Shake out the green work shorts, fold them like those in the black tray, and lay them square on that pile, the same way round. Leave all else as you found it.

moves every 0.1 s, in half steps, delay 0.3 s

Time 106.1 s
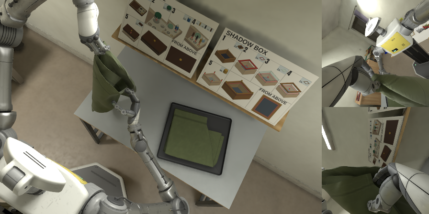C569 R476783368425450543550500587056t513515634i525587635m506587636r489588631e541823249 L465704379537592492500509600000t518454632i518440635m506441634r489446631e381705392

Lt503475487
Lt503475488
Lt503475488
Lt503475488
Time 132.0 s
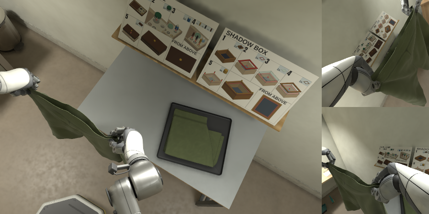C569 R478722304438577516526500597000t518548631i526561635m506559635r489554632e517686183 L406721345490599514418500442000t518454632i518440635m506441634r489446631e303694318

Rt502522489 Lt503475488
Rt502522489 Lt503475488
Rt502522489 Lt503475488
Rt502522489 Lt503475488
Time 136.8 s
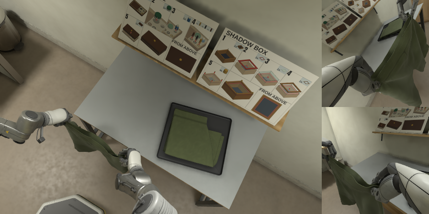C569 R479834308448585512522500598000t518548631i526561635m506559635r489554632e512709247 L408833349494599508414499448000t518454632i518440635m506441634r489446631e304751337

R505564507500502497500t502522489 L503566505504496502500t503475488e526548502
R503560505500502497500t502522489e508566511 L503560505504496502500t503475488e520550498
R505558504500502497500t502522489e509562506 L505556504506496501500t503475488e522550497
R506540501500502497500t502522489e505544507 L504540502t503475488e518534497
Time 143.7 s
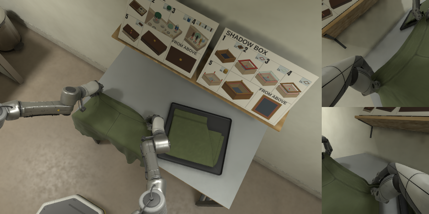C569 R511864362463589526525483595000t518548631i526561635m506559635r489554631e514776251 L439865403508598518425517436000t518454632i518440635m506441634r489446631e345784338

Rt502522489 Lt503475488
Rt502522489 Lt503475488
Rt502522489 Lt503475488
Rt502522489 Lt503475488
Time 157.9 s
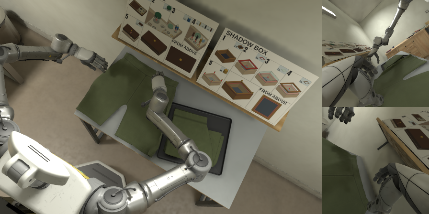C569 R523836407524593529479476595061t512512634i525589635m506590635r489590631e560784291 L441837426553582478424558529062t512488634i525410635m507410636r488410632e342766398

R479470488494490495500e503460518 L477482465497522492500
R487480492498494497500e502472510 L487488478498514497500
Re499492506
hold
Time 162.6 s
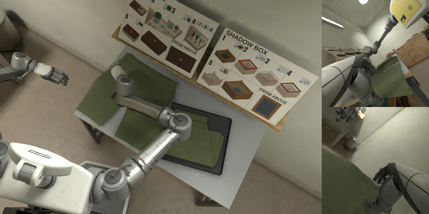C569 R470854427518593533441484579063t512511634i525590635m506591635r489591631e545797337 L388858414561577480427564523064t512489634i525409635m507409636r488409632e304791369

hold
R499500504499500498500 L498504494494496496500
R500500513501498496500 L494510489486492490500t500499500i500501500m500501500r500501500
R499502517500496494500 L494516487483490487500t500496500i500503500m500502500
R497502518500496494500t500501500i500499500m500499500r500499500 L496518489483490487500t500499500i500502500
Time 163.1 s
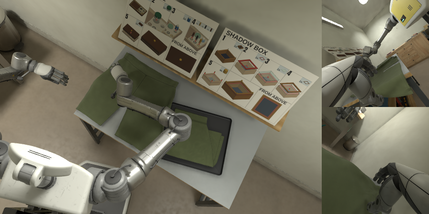C569 R470854427518593533441484579063t512511634i525590635m506591635r489591631e545797337 L388858414561576480427564522064t512489634i525409635m507409636r488409632e303792369

R497502518502498493500 L496518487481490485500t500498500r500501500
R498504520502498493500m500500501 L497520484480488483500i500501500m500501500r500502500
R500504521499496492500m500499500 L497522484480488483500t500496500i500502500
R499502521499496492500m501500500r500499500 L497522484478488484500t500499500m500502500
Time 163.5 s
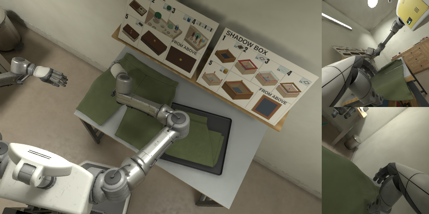C569 R469854431521592533439486578063t512511634i525590635m506590635r489591631e543796340 L387861412569569476431572511060t512487634i525411635m507411636r488410632e303797367

R497502522501496491500t500501500m500499500 L499522484475486483500t500498500r500502500
R499506521501496491500i500499500m500499500r500499500 L499524484477486482500t500494499i499504499m500503499r500503500
R499506523501496491500t500504500i500497500 L500526481477486482500t500499500i500501500m500501500r500502500
R500504525501496491500t500501500i500499500m500499500r500499500 L502526480475486481500t500495500i500503500m500502500r500502500
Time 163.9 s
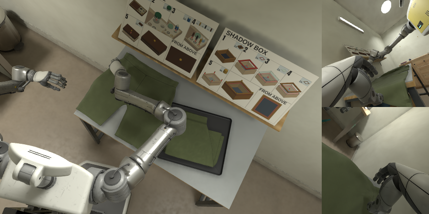C569 R469855436526591534436490576062t512512634i525590635m506590635r489590631e539795343 L386865409578556473441580493056t513485634i525413635m507412636r488411632e302805364

R502504525501496491500t500504500i500498500m500499500 L502528480475486481500t500501500i500500501
R501506523499496492500t500499500i500499500m500499500r500499500 L501530479475486481500t500499500i500501500r500502500
R501506523499496492500t500499500r500499500 L503530478475484481500t500501500i500501500m500502500
R499506523501496491500t500499500r500499500 L506528479475484481500t500499500i500502500r500502500e510544480
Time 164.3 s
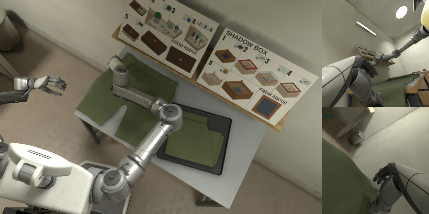C569 R469857441531588535433494574058t513514634i525588635m506589635r489589631e534794347 L386870406588539473454584472051t513482634i525415635m507414635r488414632e302814360

R500508525501496491500m500499500r500499500e471494520 L506528479475484481500t500498500r500502500e510544480
R502508525501496491500m500499500r500499500 L508530479473486481500t500493499i500504499m500502499r500503500e514546479
R502504525500498494500t500501500 L508530480475486481500t500501500i500501500m500501500
R502506525501498496500 L510530478475486481500t500496500i500503500m500502500r500502500
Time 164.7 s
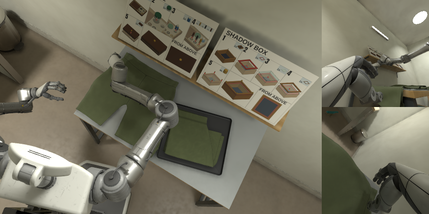C569 R469858447536586536431499572057t513514634i525587635m506588635r489588631e530793351 L387876402595521477471582452049t513482634i525417635m507416635r488416632e304824355

R504506524499498498500 L510530478475484481500t500501501i500500501m500501501
R505506522498498501500 L510530480475486481500t500499500i500501500r500502500
R503506522 L510530480475486483500t500493499i500504499m500503499
R505508522499498503500 L512530479475486483500t500499500i500502500m500502500
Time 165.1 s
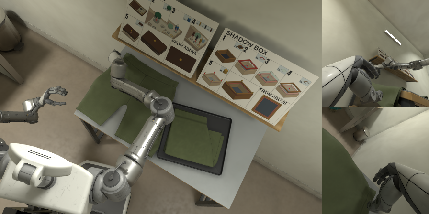C569 R469860453540584536429503571056t513514634i525587635m506587635r489588631e524792354 L388882399599502485488574434044t514479634i525419635m507418635r488418632e306834349

R504508520 L515528481477486482500t500498500m500501500
R504506520501498502500 L515528481478486484500t500503500m500501500r500501500
R504506520 L514528479478488484500
R504506520499498503500 L516526478480488483500t500501500i500501500m500502500r500501500
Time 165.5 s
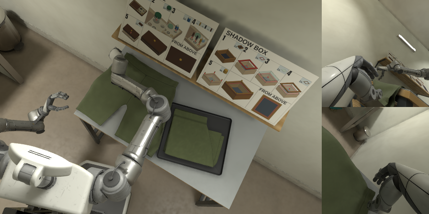C569 R470862459539585535428503570056t513515634i525587635m506587635r489588631e520792356 L390888395599487497506561421036t515474634i525422635m507420635r488420632e309842342

R504506518 L517524480481488485500e524528482
R506504517 L515522482481490487500i500501500r500501500
R504504513500498500500 L515522482483490487500t500497500i500503500
R504504511 L514520485486492488500t500493499i500505499m500502499
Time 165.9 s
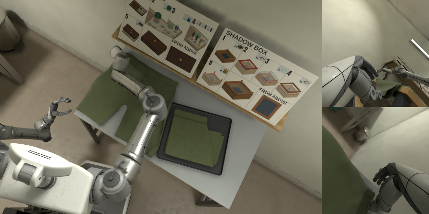C569 R470864463537586535427503569056t513515634i525587635m506587635r489588631e516793358 L393894392596475509520546413039t514477634i525422636m507421635r489421632e313850336

R502500506501500502500 L509512489492494494500t500500501i500500499m500501500
L503502495497498499500t500502500i500498500
R501498497500500500500
Lt500501500
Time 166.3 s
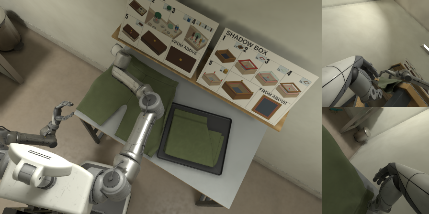C569 R471866467536586535427503568056t513515634i525587635m506587635r489588631e512793360 L396899389592467520530532410034t515474634i525425635m507423635r489422632e318855332

hold
hold
hold
L502498499
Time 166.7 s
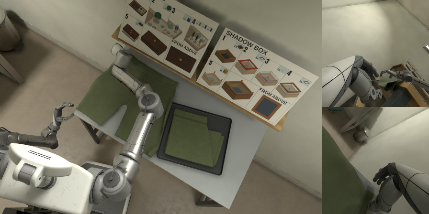C569 R471866468536586535427503568056t513515634i525587635m506587635r489588631e512793360 L396899388592467521532530410036t514476634i525423635m507423635r489422632e318856331

L501498502
hold
hold
hold
R503502497 L504496499504498505500t500501500i500499500m500499500
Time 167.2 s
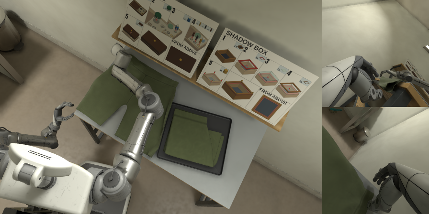C569 R471866468536586535427503568056t513515634i525587635m506587635r489588631e512793360 L396899389592467521531530410036t514475634i525423635m507423635r489422632e318855331

R503506497 L506496500507494508500t500502500m500498500r500499500
R501508497 L509496501509492510500i500498500
R502506499 L509494501510492511500
R504506499 L511492503511492513500t500502500i500498500m500498500r500498500
R504508499 L512490505513492513500
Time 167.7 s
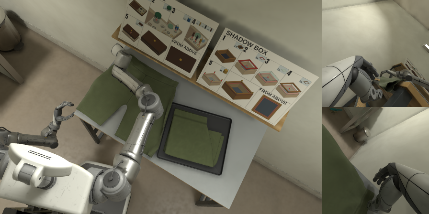C569 R471867468536587535427503568056t513515634i525587635m506587635r489588631e512794360 L396899389592469522532534412037t514476634i525422635m507422635r489422632e318855331

R502508499 L514488504513492515500t500502500i500498500m500498500r500497500
R502508499 L516488505513492515500i500499500r500499500
R501508497 L516488505512492511500t500502500i500498500m500498500r500498500
R501510497 L516486505509494508500i500499500m500499500
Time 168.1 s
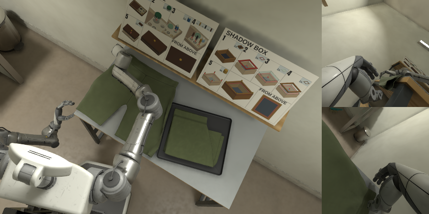C569 R471869468536586535427503568056t513515634i525587635m506587635r489588631e511796360 L399898390594475525534544417042t514478634i525420635m507420635r488420632e318855331

R501508497 L517482507
R503508497 L517480507
R503506497 L517482507501500502500e501494516
R501506497 L516482505
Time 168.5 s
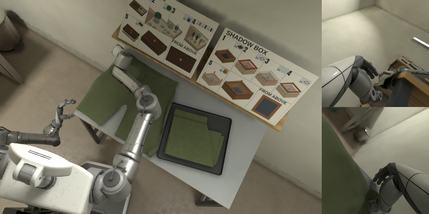C569 R472871469536586535427503568056t513515634i525587635m506587635r489588631e509797360 L402896392594481529534553423045t514480634i525418635m507418635r488418632e318855332

hold
R501498497
L499498498
hold
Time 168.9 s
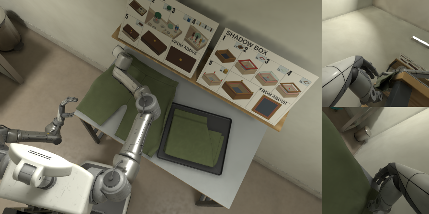C569 R472873469536586535427503568056t513515634i525587635m506587635r489588631e509799360 L406893394594482529534554423046t514480634i525418635m507418635r488417632e317854334

Rt500501500i500498500m500498500r500498500 Lt500498500i500502500m500502500r500502500
R503498495t500503500m500499500r500497500 L502498499t500496500r500505500
R504498494t501510499i500495500m500497500r500495500 Lt500498500i500501500r500502500
R504498494t501520497i499489499m500495499 Lt500499500i500501500r500503500
R504498494t501522496i499487499m500493499r500495500 Lt500493499i500505499m500503499r500505500
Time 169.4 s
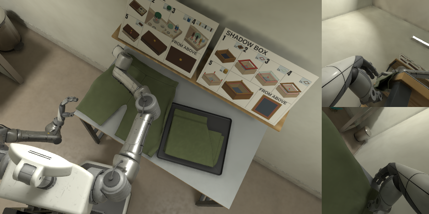C569 R472873469536586535427503568055t513515634i525586635m506586635r489587631e509799360 L406892394594482529534554423044t514479634i525419635m507419635r488418632e317854334

R504498492t502525493i499484497m500490498r500494500 Lt500499500i500501500m500502500r500502500
R504498492t500514496i500490498m500491499r500492500 Lt501497500i500504500m500505500r500503500
R504498494t497486504i501505502m500501501r500498500 L501496497t500498500i500503500m500504500r500502500
R504498494t496482506i501508503m500501502r500498500 Lt501497500i500504500m500505500r500504500
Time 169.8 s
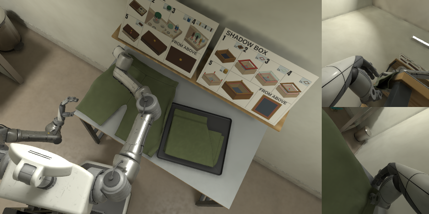C569 R473873468536586535427503568025t516535631i524574634m506580634r489581632e509799359 L406892394594482529534554423036t514475634i525423635m507422635r489424632e317854334

R504498494t497487504i501505502r500497500 L502498499t501496500i500504500m500504500
R504498494i500499500r500498500 Li500502500m500501500r500504500
R504498494t500501500i500497500m500496500r500497500 Lt501486497i499507499m500504499r500504500
R504498492t500505499m500498499r500496500 Lt500499500i500502500m500503500
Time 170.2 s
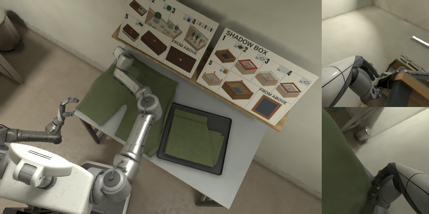C569 R473873468536586535427503568030t515529634i524574635m506577635r489576632e511799359 L406892394594482529534554423030t515472634i525426635m507427635r489427632e317853334

R504498492t501512497i500494498m500497498 L501496497t500499501i500504501m500504501r500503500
R504498494t501515497i499493498m500497499r500496500 Lt499502501i500499500m500499500r500503500
R506498494t500511497e497492503 Lt501488497i499507498m500503499r500504500
Rt500508498i500496499m500497500e497492503 Lt500499500i500503500m500503500
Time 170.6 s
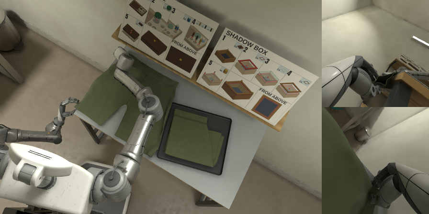C569 R474873467536586535427503568022t516534633i525571635m506574635r489571632e512799358 L406892394594482529534554423020t516467634i525431635m507431635r489431632e317854334

R504496494t499506498i500496499m500497499r500498500 Lt500498501m500504501r500503500
R504498492t499505499i500496499m500497499r500498500 L502498499i501501501m500504501r500503500
R504498494t499505499i500496500m500497500r500497500 Lt500498501i500505500m500505500r500503500
R504498494t499505499i500496499m500497500 Lt501496500i500505500m500506500r500504500
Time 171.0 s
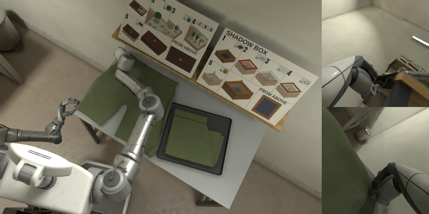C569 R475873466536586535427503568005t518546630i524564633m506570634r489568632e513797358 L406892394594482529534554423013t516463634i524434635m507434635r489435632e317854334

R504498494t499506498i499494499m500497500r500498500 L501498497t501495500i500505500m500506500r500506500
Rt500507497i499493498m500496499r500498500 Lt501495500i500505500m500506500r500506500
R503498495t500508497r500498500 Lt501496500i500505500m500506499r500506500
Rt500510496i499492497m500497499r500498500 Lt501495500i500506500m500507499r500506499
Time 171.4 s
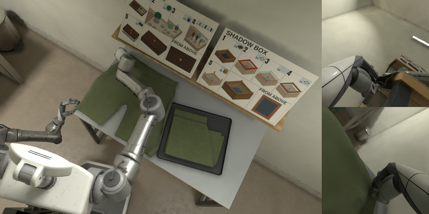C569 R476873466536586535427503568002t518547630i524563634m506567634r489566632e514797358 L406892394594482529534554423005t517461634i525439636m507439636r489439632e317853334

Rt500511496i499491497m500497499 Lt501493500i500507499m500507499
Rt500511495r500499500 Lt501493498i499505498m499503498
Rt500512495i499490497m500497499 Lt503478492i497513495m499508496r500501500
Rt500513495r500499500 Lt504466485i495519492m499513493
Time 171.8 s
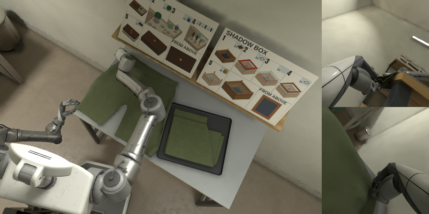C569 R476873466536586535427503568000t518547631i524563634m506565633r489563631e514797358 L406892394594482529534554423000t517460636i525442637m507444637r489447631e317854334

Rt500513494i499489496m500496499 Lt505460482i495520491m499515493
Rt501514494i498488496r500499500 Lt505460482
Rt501515493i498487495m500495499r500499500 Lt505460482
Rt501516493 Lt505461482
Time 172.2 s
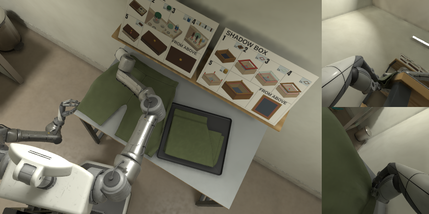C569 R476873466536586535427503568000t518548631i524563635m506564633r489562631e514797358 L406892394594482529534554423000t517460636i525447635m509443637r489449631e317854334

Rt501517493i498486495r500499500 Lt505461482
Rt501518492i498485495m500495498 Lt505461482
Rt501519491i498484494 L500496500503500501500t505461482
Rt502520491i498483494m499494498r500499500 L496488501509504508500t505461482
R501496496t502521490i498483493 L491480505517506513500t505461482
R501494496501500497500t502521490r500499500 L489476506520508517500t505461482
R501492497t502522489i497481492m500493497r500498500 L491474505521508519500t505461482
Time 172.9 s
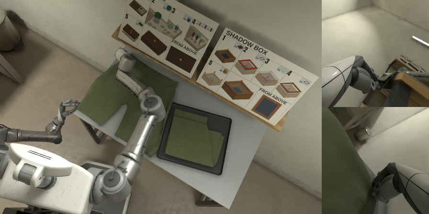C569 R476873466536586535427503568000t518548631i524563635m507562634r489560631e514797358 L406892394594482529534554423000t517459636i525446636m510443637r489449631e317853334

R501492497502500499500t502523488 L492470502521508519500t505461482
R501490496504500499500t502523489 L494468502522508516500t505461482
R501490496t502523489 L496468499522508516500t505461482
R501490496501500497500t502523489 L499466498521508519500t505461482
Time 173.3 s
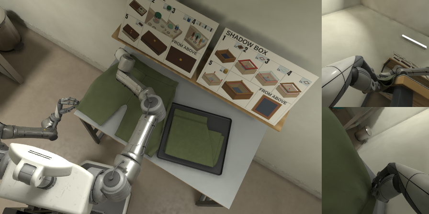C569 R476872466537586535427503568000t518548631i525563635m506561634r489559631e515797358 L404888395597490522523567430000t517459636i525446636m510443637r489449631e313848338

R501490496503500497500t502523488i498480492 L499464498523508520500t505461482e477458526
R501490496505500496500t502523488 L501460496526510521500t505461482
R501490496505500496500t502523488m500498500r500499500 L504458494526510523500t505461482
R502488493505500496500t502523489 L508456491526510523500t505461482
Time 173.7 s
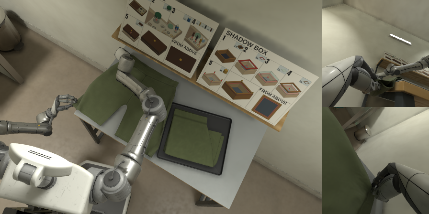C569 R476871465538585537427503568000t518549632i524564635m506556632r489558631e516797357 L403881396599500516510580440000t517459636i525446636m510443637r489449631e307842341

R504488492505500496500t502523489 L510452491528510522500t505461482
R504486492503500497500t502523489i496479492m500498499 L511450488528510522500t505461482
R504486492503500497500t502523488m500497499r500499500 L515448487526510523500t505461482
R504486494505500496500t502523488 L515452487523510520500t505461482
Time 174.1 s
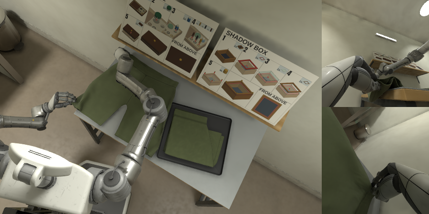C569 R476869465540582540427503568000t519550631i526564636m506556632r489557631e517797356 L404874395598514511492590457000t517460636i525446636m510444637r489449631e301831346

R503492495t502524488i497478491 L508468491514506510500t505461482
Rt502524488 Lt505461482
Rt502524488r500499500 L501498497t505461482
Rt502523488m500497498 L501500497500502500500t505461482
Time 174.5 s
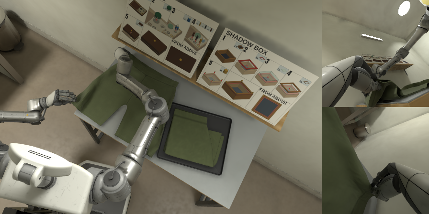C569 R477866464543580542427503568000t519550632i525564636m506555632r489556631e519797355 L407864392595529508474594476000t517460636i525446636m510444637r489449631e295821348

Rt502522488 Lt505461482
Rt502522489 Lt505461482
Rt502522488m500497499 Lt505461482
Rt502522488 Lt505461482
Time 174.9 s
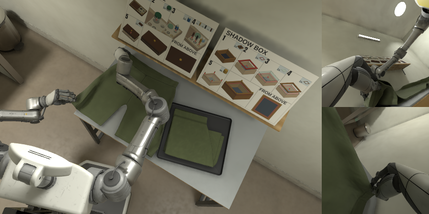C569 R477866464543580542427503568000t519552631i529562636m506555632r489555631e520797355 L407863392595529508473594478000t517460636i525446636m510444637r489449631e295820348

Rt502522488 Lt505461482
R503496497t502522488 L504488499501502504500t505461482
R503494495502500499500t502522488 L510468497506506511500t505461482e495466518
R504492494503500497500t502522488 L513452496509510516500t505461482
R506492494503500497500t502522488 L517448493510510518500t505461482
R506490494505500496500t502522488 L518448490509510516500t505461482
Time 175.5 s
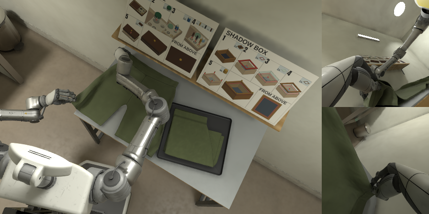C569 R477865464543580543427503568000t519552631i529562636m507555633r489555631e520797355 L407861392595531506471593479000t517460636i525446636m510444637r489449631e294819349

R508490491t502522488 L520450489509512516500t505461482
R510490491503500497500t502522488 L524452488510512518500t505461482
R511492490503500497500t502522488 L525454488510512518500t505461482
R511492488505500496500t502522488 L527456487509512516500t505461482
